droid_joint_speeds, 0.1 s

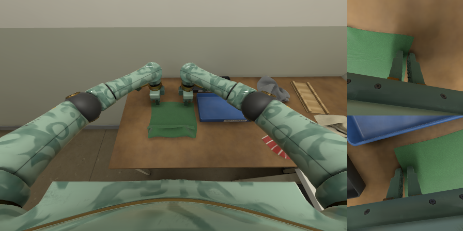R joints 70 8 -74 56 92 -102 -13, 563 -71 13, 0 -1 -100, -100 -1 0, 10. L joints 69 11 -72 58 92 -103 -14, 566 94 13, 0 1 -100, 100 0 0, 11. Torso joints 325. Base. Head 0 58. Camera 139 0 547, 53 0 -85, 0 -100 0

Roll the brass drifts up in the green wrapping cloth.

[-0.01, 0.03, 0.00, 0.06, 0.05, -0.04, 0.04, 0.93, -0.02, 0.06, 0.00, 0.11, 0.01, -0.01, 0.05, 0.93, 0.000, 0.000, 0.000, 0.00, 0.00, 0.00]
